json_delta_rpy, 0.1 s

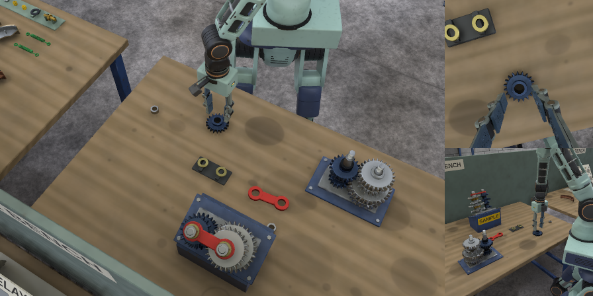R 328 -194 66, 1 0 -100, -46 -89 -1, 50. Base. Camera 1111 -132 1131, -52 -3 -85, -6 100 0

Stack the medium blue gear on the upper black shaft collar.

{"arm": {"position": {"x": 0.8, "y": -0.5, "z": -6.8}}}
